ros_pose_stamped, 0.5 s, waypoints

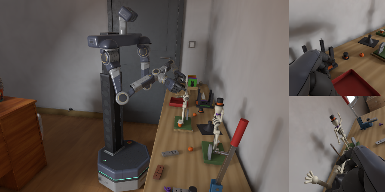R 581 -29 240, 83 42 -36, 46 -89 3, 40, tips 15 8 124, 15 81 125, 6 45 63, -10 43 56, -22 42 51. L 398 290 155, 18 -57 -80, -98 -9 -16, 72, tips 15 12 123, 15 -105 124, 6 -44 74, -10 -40 66, -22 -39 59. Base. Camera 1063 -1212 648, -53 77 -35, 82 57 1
right_pose: {position: {x: 0.5806, y: -0.0293, z: 0.2403}, orientation: {x: -0.799, y: -0.204, z: -0.552, w: 0.122}}
right_gripper: {position: 0.0396}
right_thumb: {thumb_x: 0.0153, thumb_y: 0.0083, thumb_z: 0.1243}
right_index: {index_x: 0.0151, index_y: 0.0812, index_z: 0.1253}
right_middle: {middle_x: 0.0063, middle_y: 0.0447, middle_z: 0.0629}
right_ring: {ring_x: -0.0101, ring_y: 0.0434, ring_z: 0.0556}
right_little: {little_x: -0.0219, little_y: 0.0416, little_z: 0.0509}
left_pose: {position: {x: 0.3976, y: 0.2903, z: 0.1549}, orientation: {x: 0.682, y: -0.659, z: 0.281, w: 0.150}}
left_gripper: {position: 0.0717}
left_thumb: {thumb_x: 0.0155, thumb_y: 0.0122, thumb_z: 0.1230}
left_index: {index_x: 0.0154, index_y: -0.1053, index_z: 0.1239}
left_middle: {middle_x: 0.0062, middle_y: -0.0437, middle_z: 0.0740}
left_ring: {ring_x: -0.0096, ring_y: -0.0403, ring_z: 0.0656}
left_little: {little_x: -0.0215, little_y: -0.0393, little_z: 0.0594}
base: {forward: 0.0000, left: 0.0000, turn_left: 0.000}

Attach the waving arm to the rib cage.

right_pose: {position: {x: 0.5829, y: -0.0280, z: 0.2386}, orientation: {x: -0.804, y: -0.187, z: -0.554, w: 0.110}}
right_gripper: {position: 0.0243}
right_thumb: {thumb_x: 0.0143, thumb_y: 0.0193, thumb_z: 0.1233}
right_index: {index_x: 0.0156, index_y: 0.0716, index_z: 0.1252}
right_middle: {middle_x: 0.0063, middle_y: 0.0448, middle_z: 0.0628}
right_ring: {ring_x: -0.0103, ring_y: 0.0437, ring_z: 0.0554}
right_little: {little_x: -0.0211, little_y: 0.0407, little_z: 0.0516}
left_pose: {position: {x: 0.3977, y: 0.2906, z: 0.1547}, orientation: {x: 0.682, y: -0.659, z: 0.281, w: 0.150}}
left_thumb: {thumb_x: 0.0154, thumb_y: 0.0123, thumb_z: 0.1233}
left_index: {index_x: 0.0155, index_y: -0.1046, index_z: 0.1241}
left_middle: {middle_x: 0.0062, middle_y: -0.0438, middle_z: 0.0735}
left_ring: {ring_x: -0.0101, ring_y: -0.0399, ring_z: 0.0655}
left_little: {little_x: -0.0216, little_y: -0.0393, little_z: 0.0588}
